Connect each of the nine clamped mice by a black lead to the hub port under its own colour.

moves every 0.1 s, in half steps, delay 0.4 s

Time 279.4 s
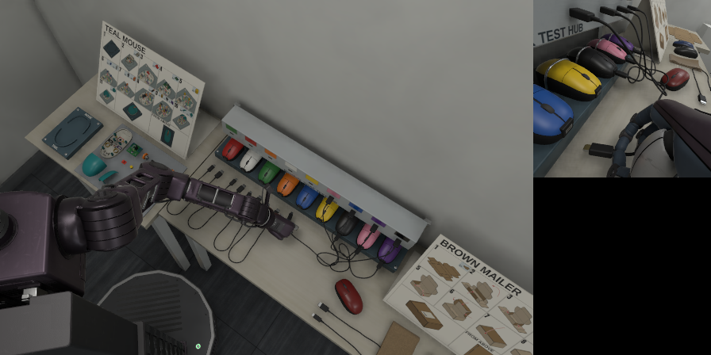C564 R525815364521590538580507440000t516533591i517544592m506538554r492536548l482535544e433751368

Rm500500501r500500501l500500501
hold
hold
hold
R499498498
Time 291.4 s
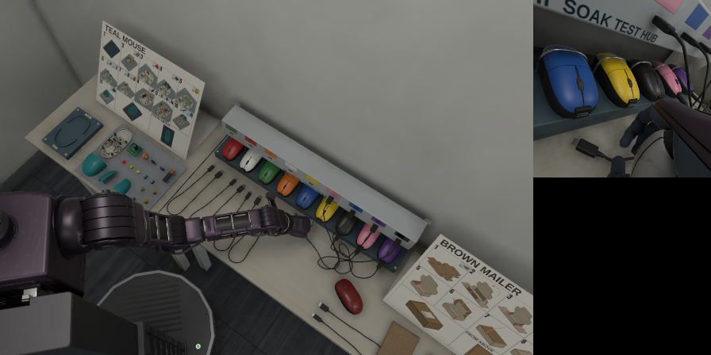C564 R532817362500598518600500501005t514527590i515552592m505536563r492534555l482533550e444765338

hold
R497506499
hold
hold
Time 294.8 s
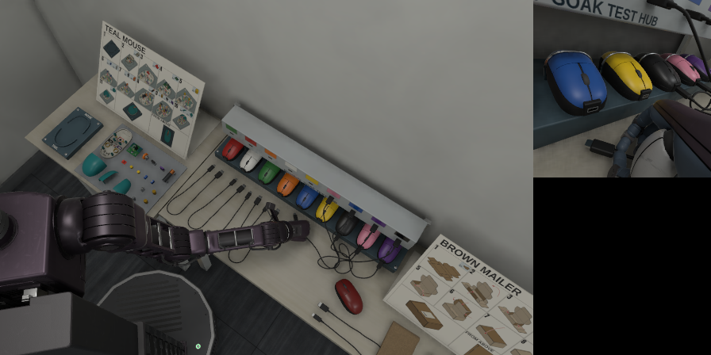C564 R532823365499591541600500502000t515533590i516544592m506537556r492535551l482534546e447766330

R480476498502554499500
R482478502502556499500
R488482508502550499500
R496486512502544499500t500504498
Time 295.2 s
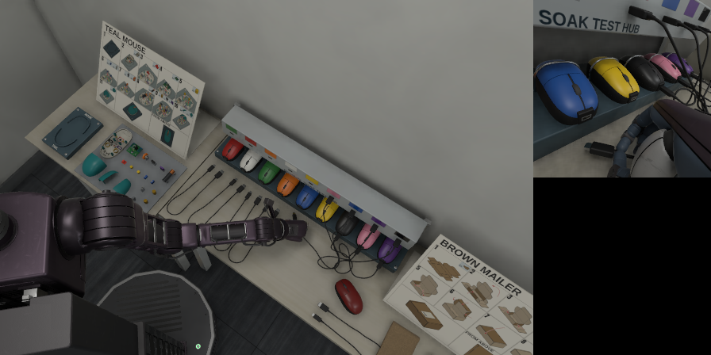C564 R530819364506591541599500486000t515533590i516544592m506537557r492535551l482534546e441766335

R500490511502532499500i501495497m500500499r500500499l500500499
R499494509500522500500t500505498m500500498
Rt500504498r500501498
R498496501t500503499i500496498r500500499
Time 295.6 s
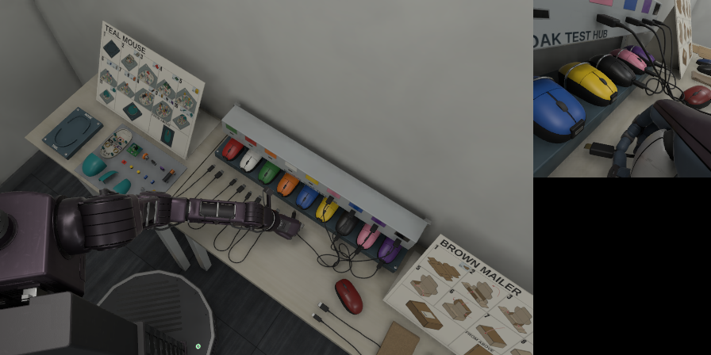C564 R528816365520590539589500454000t515533591i516544592m506537557r492535551l482534546e433761353

Rm500500501r499500500
Rr500500501l501500501
Rm500500502
Rr500500501
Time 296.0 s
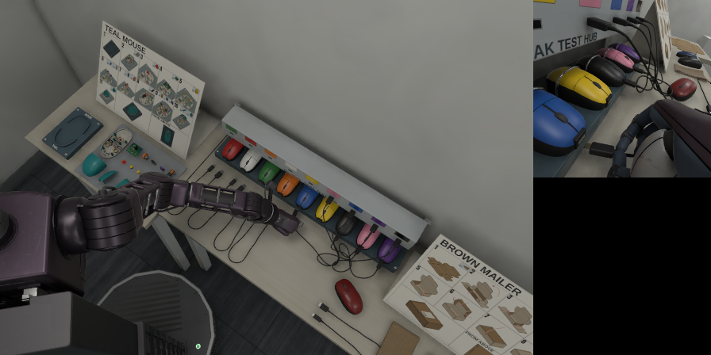C564 R528815366524590536582501443000t515533591i516544592m506537555r492535549l482534545e434755363

hold
hold
hold
hold
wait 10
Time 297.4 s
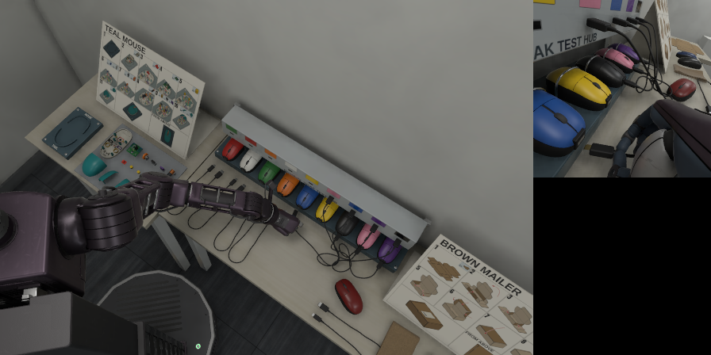C564 R528815366524590536582501443000t515532591i516544592m506537557r492535550l482534546e434755363

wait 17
R500498500499504492500
R498498501497508486500
R498500501495510479500
R499500503495512472500
R499498503494512470500
R498498505495512474500
R497498503496508482500
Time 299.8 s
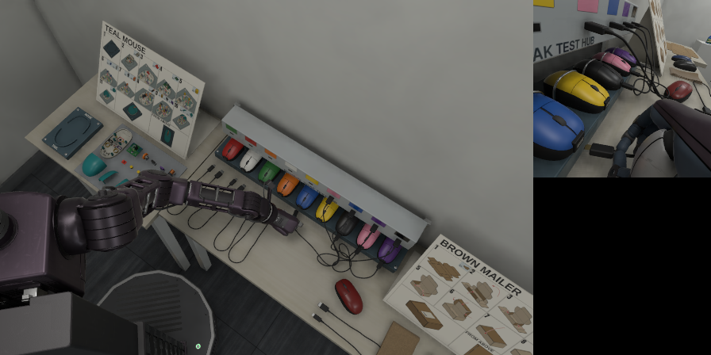C564 R529814366530589534580495440000t515532591i516544592m506537557r492535550l482534546e433754364

R499498503498504488500
R499498498498502494500
hold
hold
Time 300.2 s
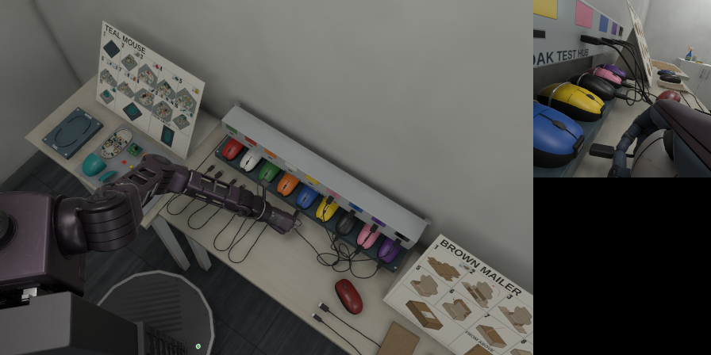C564 R529814367548583528573480435000t515532591i516544592m506537557r492535550l482534546e434748371

hold
hold
hold
hold
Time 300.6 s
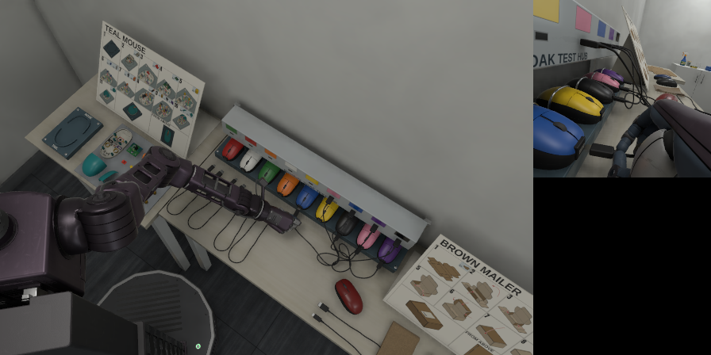C564 R529814367551582527572477434000t515532591i516544592m506537557r492535550l482534546e437744375

R499498496
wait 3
R496500501500504494500
R495502504499506490500
R496502506499506490500
hold
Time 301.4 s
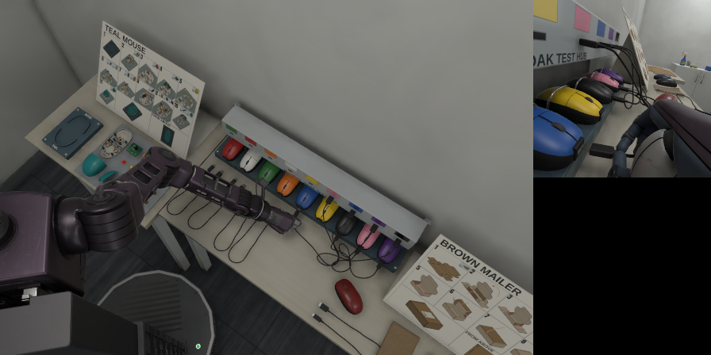C564 R530814366551582527572477434000t515532591i516544592m506537557r492535550l482534546e437745375

R499498503
hold
R501498504
hold
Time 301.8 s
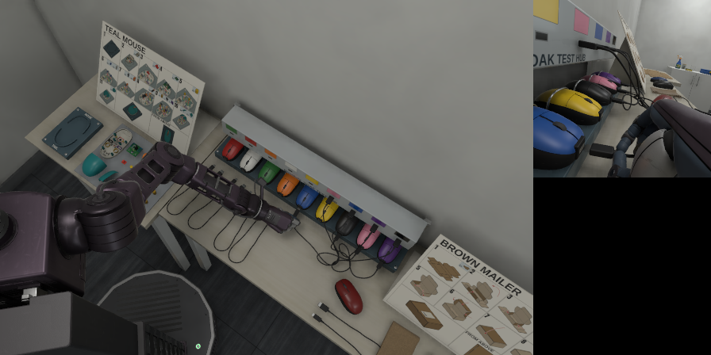C564 R529815367555580525569473433000t515532591i516544592m506537557r492535550l482534546e440742377

R501498504
R501498504
hold
hold
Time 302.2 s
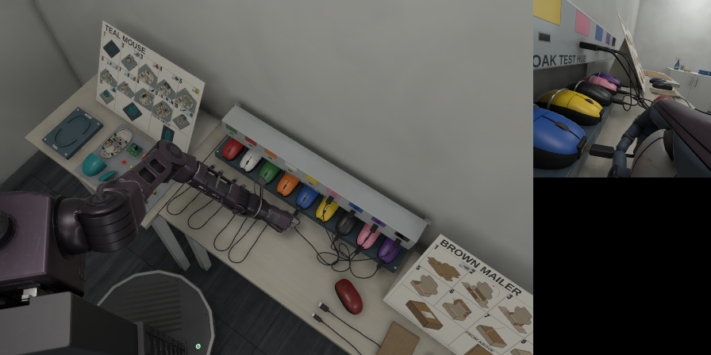C564 R529815367556579524568472432000t515533591i516544592m506537557r492535550l482534546e441741377

Rt502503498i501496498m500500499
Rt502504498r500500499l500500499
Rm500500498r500500498
R501500502502498499500l500500498
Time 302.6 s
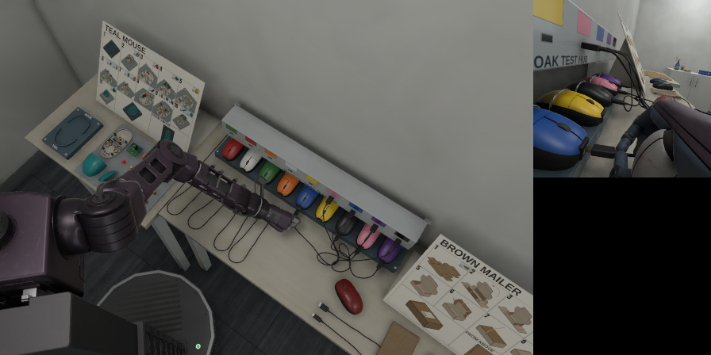C564 R530814368556579524568472432000t514533590i516543592m506537557r492535550l482534546e441741377

R499502504507494495500r500501499l500501499
R500502506510492492500
R499502509514490491500
R500500511513490493500m500501499
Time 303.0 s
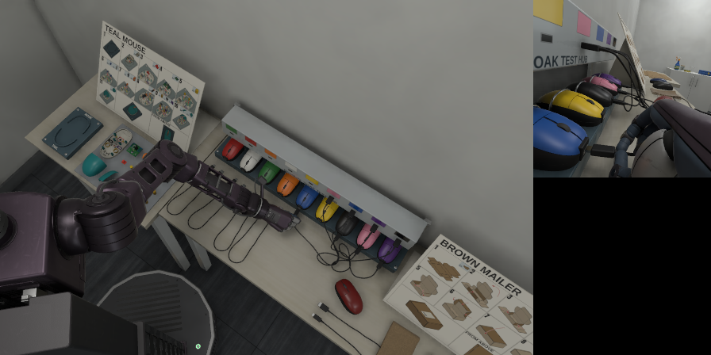C564 R530814368556579524568472432000t514534590i516543591m506537556r492535550l482534545e441741377

R500502513514490497500r500500499
R503500516513492502500
R506502517512492504500
R507500519510494505500
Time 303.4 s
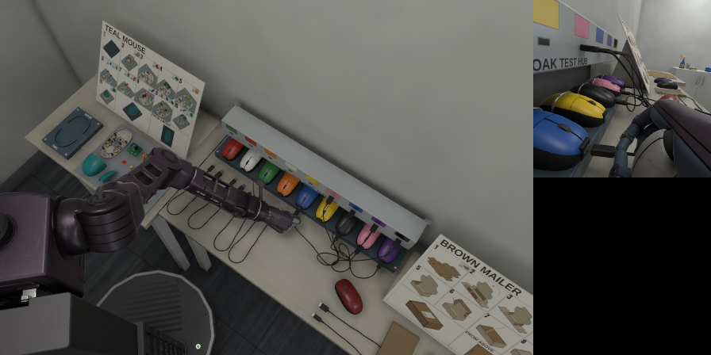C564 R530815368558576531570473434000t514534590i516543591m506537555r492536549l482535544e437746373

R507500519506496504500
R507498519503498503500
Ri500496499
R506500517
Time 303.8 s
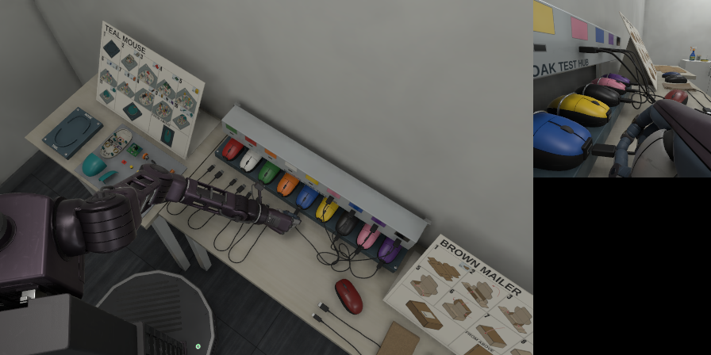C564 R530815369556573540573479435000t514534589i516543591m506538554r492536548l482535544e432753366

hold
hold
hold
R508500516
